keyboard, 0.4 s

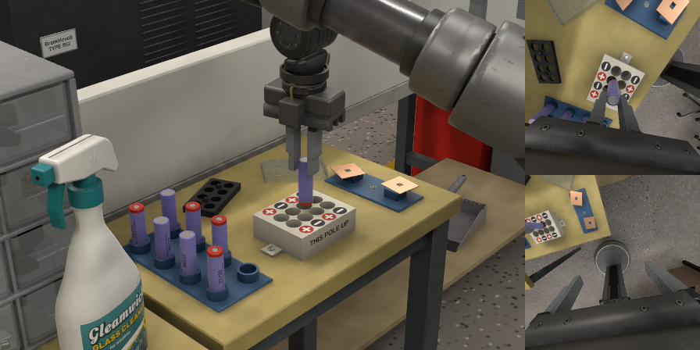R 342 372 1200, 0 100 0, 74 0 67, 110. L 51 564 1124, 0 100 0, 84 0 -55, 21. Camera 681, -1 46 89, 100 2 0

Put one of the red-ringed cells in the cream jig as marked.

L> d13 w20 e3 x5
